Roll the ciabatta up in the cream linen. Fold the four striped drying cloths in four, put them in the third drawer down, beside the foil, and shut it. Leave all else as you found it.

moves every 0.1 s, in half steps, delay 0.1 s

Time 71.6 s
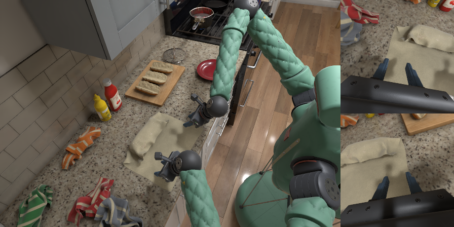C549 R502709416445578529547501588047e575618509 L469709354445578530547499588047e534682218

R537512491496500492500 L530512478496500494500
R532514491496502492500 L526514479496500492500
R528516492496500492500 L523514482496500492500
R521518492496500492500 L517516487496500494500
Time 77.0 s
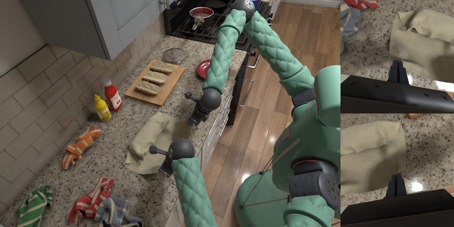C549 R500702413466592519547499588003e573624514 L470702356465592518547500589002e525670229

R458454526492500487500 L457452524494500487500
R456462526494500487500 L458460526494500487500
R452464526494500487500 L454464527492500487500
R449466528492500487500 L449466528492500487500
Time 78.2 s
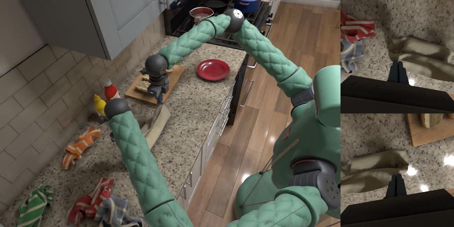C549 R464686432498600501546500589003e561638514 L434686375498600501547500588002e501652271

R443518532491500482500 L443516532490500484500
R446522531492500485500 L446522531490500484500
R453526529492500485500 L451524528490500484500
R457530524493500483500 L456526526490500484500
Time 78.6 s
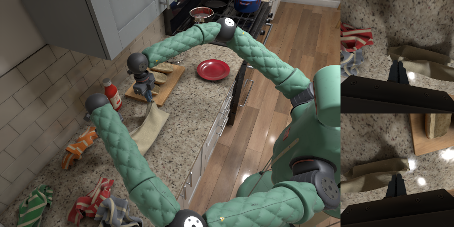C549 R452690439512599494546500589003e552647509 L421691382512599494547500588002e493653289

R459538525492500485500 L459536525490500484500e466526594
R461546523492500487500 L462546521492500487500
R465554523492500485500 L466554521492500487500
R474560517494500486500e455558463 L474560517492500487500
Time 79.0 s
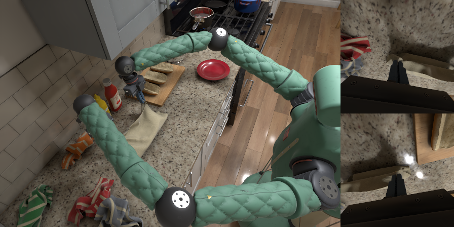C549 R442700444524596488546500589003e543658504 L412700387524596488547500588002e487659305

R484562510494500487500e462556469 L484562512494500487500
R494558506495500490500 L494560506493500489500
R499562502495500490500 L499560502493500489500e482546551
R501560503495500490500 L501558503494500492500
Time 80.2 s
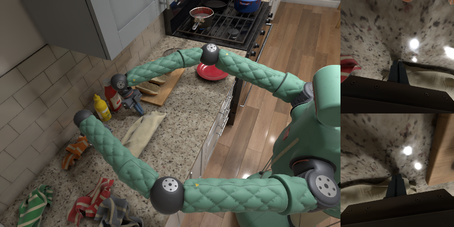C549 R438724446538590480546500589003e537673502 L408724389538590480547500588002e482671315

L504496501
hold
R504500501
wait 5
R504500501499500502531 L504496501500500500531
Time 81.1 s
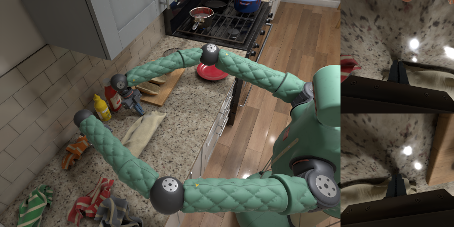C549 R438724446538590480546500589003e537673502 L408724389538591480547500588002e482671314

hold
hold
hold
hold
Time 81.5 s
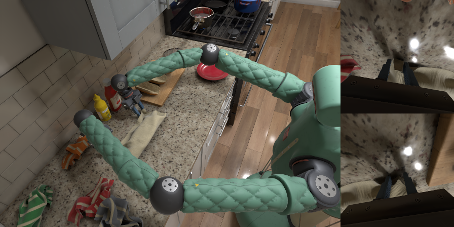C549 R438724446538590480546500589034e537673502 L408724389538590480547500588033e482671314

hold
hold
hold
hold
R494488506501502503500 L492492504501500503500
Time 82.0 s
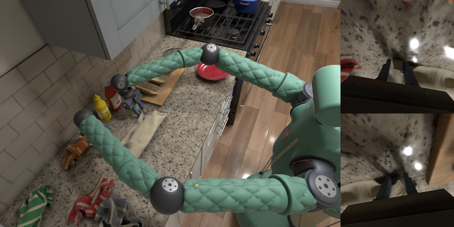C549 R438724446538591480546500589034e537673503 L408724389538590480547500588033e482670314

R486476512504502506500 L483482507504500508500
R486458512509506511500 L482464505506500513500
R493446510512510516500 L486446498507500517500
R502434507513514519500 L494432487508500520500e506478494
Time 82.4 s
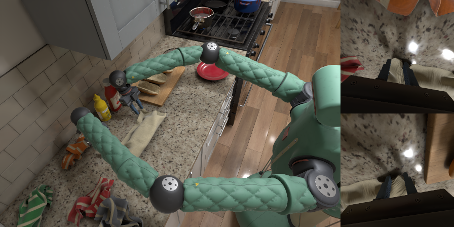C549 R435717448530594484550499586034e539667502 L403717390530594484547500588033e483668313

R508432502515518518500 L497422482512500521500e511472478
R509440497515520518500 L500426479510500520500e512476475
R509454497514522515500 L501438477509500518500e510484476
R513466498510526509500 L505448478506500513500e508490482
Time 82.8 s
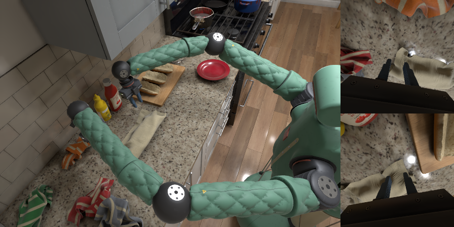C549 R436704448516598492563496578034e544656504 L403702385516598491547500588033e487659303

R514472494506530506500 L507452477504500508500e506494487
R518474489504530506500 L514454475502500507500e506492487
R521476488504532506500 L519454473504500508500e507492479
R526476485505532504500 L522456469504500506500e507494477
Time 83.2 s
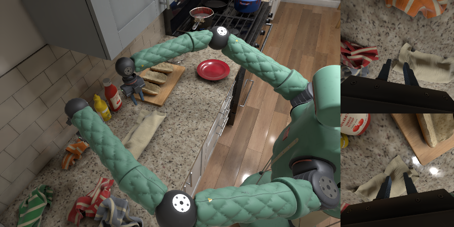C549 R439699446510599493579496561034e549650506 L405693379510599494547500588033e491655295

R526478483505530504500 L525458468503500505500
R528480484504530506500 L529462469503500505500
R529484482504532506500e508480494 L531464468503500505500
R531486481505530504500 L534470467503500505500
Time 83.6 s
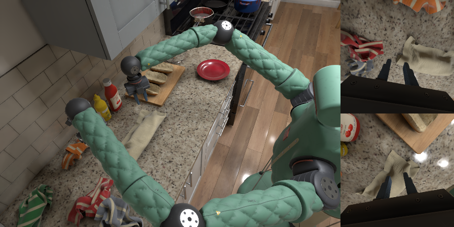C549 R445696442505600496592497540034e553643507 L410685372506600497547500588033e495652284

R533488477505530504500 L537474464504500508500
R535490476505530504500 L539480464504500508500
R533492477504528506500 L538486468503500505500e516504463
R526494483503522503500 L531490476501500503500
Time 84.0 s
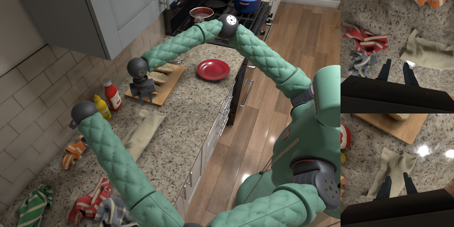C549 R452694436501600499598499519034e558637507 L418681364501600499547500588033e501652272

R520496490501514503500 L524492485501500503500
L513498494
R504496501500502500500
hold
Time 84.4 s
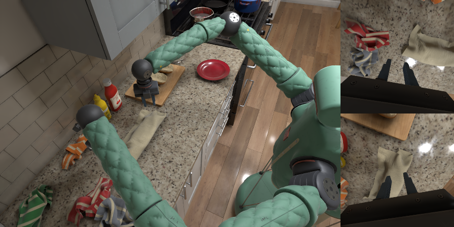C549 R454694435500600500599500512034e559635507 L421681362500600500547500588033e502652268

hold
hold
hold
L504494501
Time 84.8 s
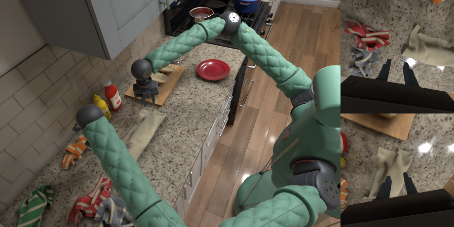C549 R454694435500600500599500512034e559635507 L421681362500600500547500588033e503652268

R504496501 L504494501
hold
hold
hold
R497498489500506500540
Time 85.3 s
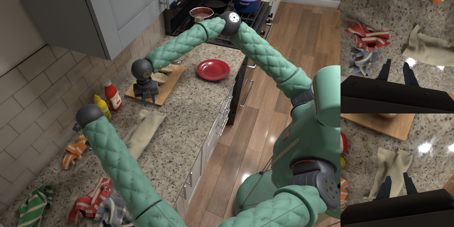C549 R454694435500600500599500512034e559635507 L421681362500600500547500588033e503652268

R492498472500512500540e474504464
R485502455500520500540e466502449
R482506446500526500540
R480512443500530500531
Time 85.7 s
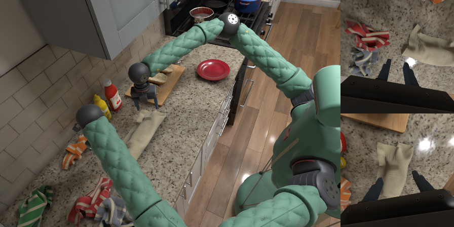C549 R450695426501600500600499498100e554633499 L421681361500600500547500588033e503652268

R482516446499534502500
R482520452499534502500
R486524460499532502500
R488528465500532500500e469514452
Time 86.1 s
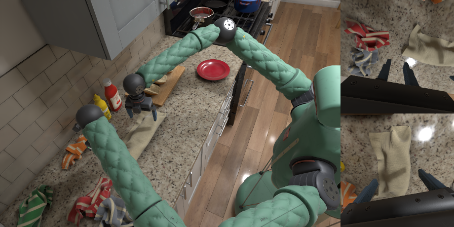C549 R446700415500600500596500473110e549634490 L421681362500600500547500588033e502652268

R490532472500532500500
R492538479499524502500
R495546484499516502500
R498542493500510500500
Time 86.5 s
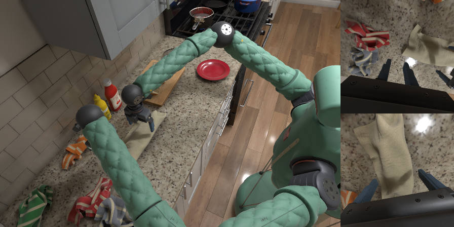C549 R443709410500600500589500455110e546636484 L421681362500600500547500588033e503652268

R501534496
R503518499
hold
hold
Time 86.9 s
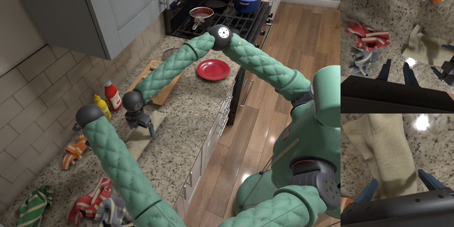C549 R443714409500600500588500453110e544638484 L421681362500600500547500588033e503652268

R502500501
R502506501
R502514501
R504518501
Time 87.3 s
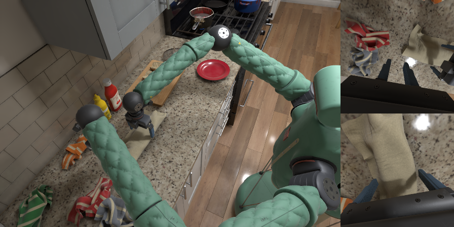C549 R443716409500600500589500453110e544638484 L421681362500600500547500588033e503652268

R504522501499502502500
R503522503
R504522501e483522488
R502520501
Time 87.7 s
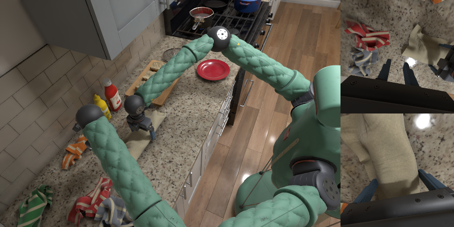C549 R443722409500600500588500453110e543640485 L421681362500600500547500588033e503652268

R502514501
R503510503
hold
hold
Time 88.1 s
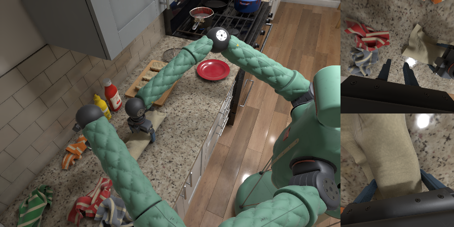C549 R443724409500600500588500453110e542641485 L421681362500600500547500588033e503652268

hold
hold
R502496501500500500497
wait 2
R504498501500500500497
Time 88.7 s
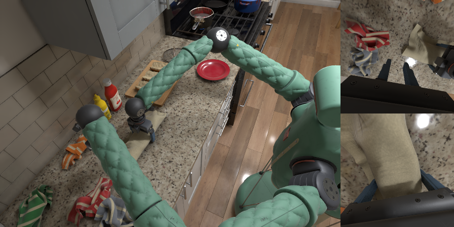C549 R443724409500600500588500453107e542641485 L421681362500600500547500588033e503652268

hold
R502496501500500500497
R502496501
R502496501500500500497
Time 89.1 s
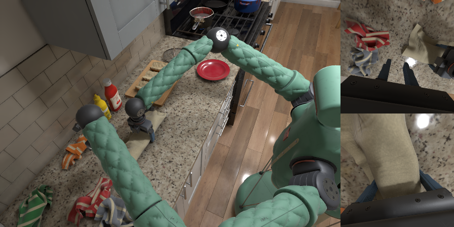C549 R443724409500600500588500453101e542641484 L421681362500600500547500588033e503652268

hold
R504496501499500502497
R504498501
R504498501500500500497
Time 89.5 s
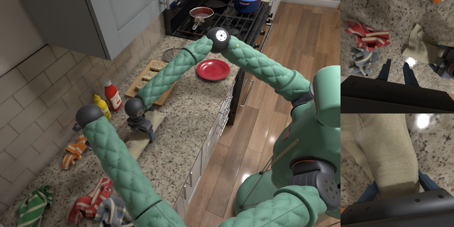C549 R443724409499600500588501453096e542641485 L421681362500600500547500588033e503652268

hold
R502496501500500500497
hold
R504496501500500500497
